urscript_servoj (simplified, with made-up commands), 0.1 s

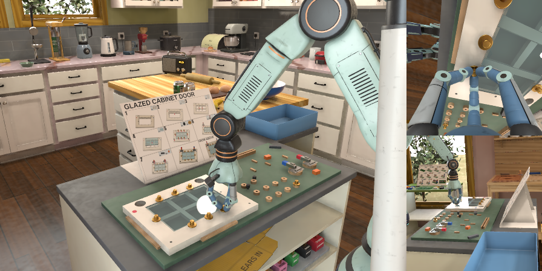R joints -19 20 120 -5 32 35, 377 137 53, 1 1 -100, 98 -21 1, 6, tips 0 -11 146, 10 6 145, -9 5 146. Torso joints 274. Base. Camera -227 728 586, 71 -60 -35, -64 -77 0
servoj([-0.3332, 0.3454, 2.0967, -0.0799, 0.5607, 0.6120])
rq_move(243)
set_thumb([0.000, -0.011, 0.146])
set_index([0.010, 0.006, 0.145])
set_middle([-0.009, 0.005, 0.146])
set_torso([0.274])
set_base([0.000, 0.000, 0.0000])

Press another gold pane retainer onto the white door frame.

servoj([-0.3327, 0.3798, 2.0960, -0.0848, 0.5307, 0.6173])
rq_move(255)
set_thumb([0.000, -0.004, 0.143])
set_index([0.001, 0.001, 0.141])
set_middle([0.001, -0.001, 0.140])
set_base([0.000, 0.000, 0.0001])
